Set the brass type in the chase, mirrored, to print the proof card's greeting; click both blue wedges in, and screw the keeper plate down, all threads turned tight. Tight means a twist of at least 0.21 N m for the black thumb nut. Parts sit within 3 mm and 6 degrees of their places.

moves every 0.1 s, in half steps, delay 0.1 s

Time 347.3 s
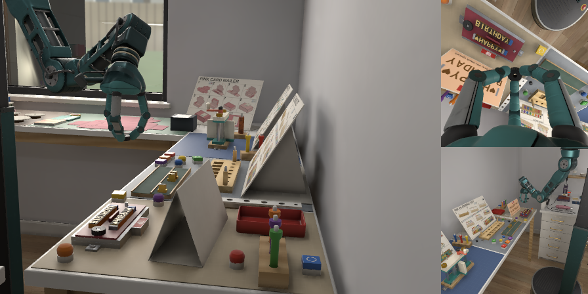C511 R443542494500600500513500599021t500483652i516510652m483510652e394513541

Ri480490489m520487488
Ri480491489m520487488
Ri480491489m520487488
Ri480491489m520487488
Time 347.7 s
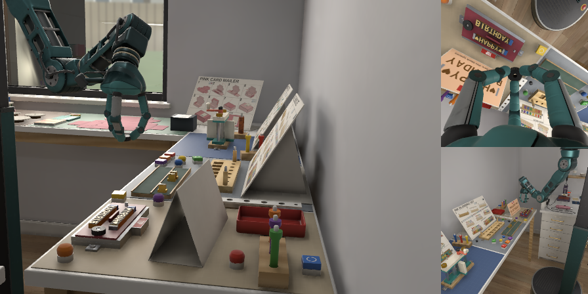C511 R443542494500600500513500599021t500483652i517510652m483510652e394513541

Ri480491489m520487488
Ri480491489m520487488
Ri480491489m520487488
R500502500i480491489m520487488
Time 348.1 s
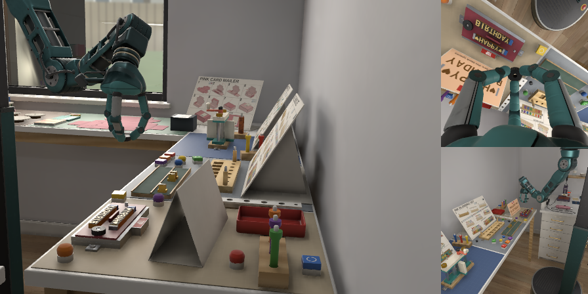C511 R443542494500600500513500599021t500483652i517510652m483510652e394513541

R500516500i480491489m520487488
R502536501i480491489m520487488
R501562502i480491489m520487488
R503580503i480491489m520487488
